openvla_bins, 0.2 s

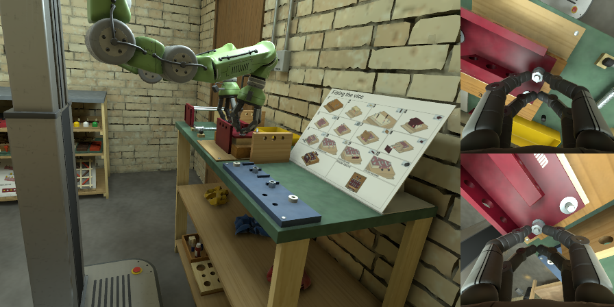R 42 -86 979, -28 92 26, 92 34 -20, 15, tips 18 -16 148, 18 15 146, -18 6 144, -18 -8 144. L 0 -140 1150, 1 99 17, -69 -11 72, 15, tips 18 15 147, 18 -16 147, -18 -7 144, -18 8 144. Base. Camera 1153, 8 -95 -29

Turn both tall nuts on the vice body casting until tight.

133 127 128 150 50 104 36 128 127 128 128 129 128 128 129 128 128 126 128 123 125 131 132 42 126 36 128 130 129 128 126 128 128 126 128 128 129 128 128 128 128
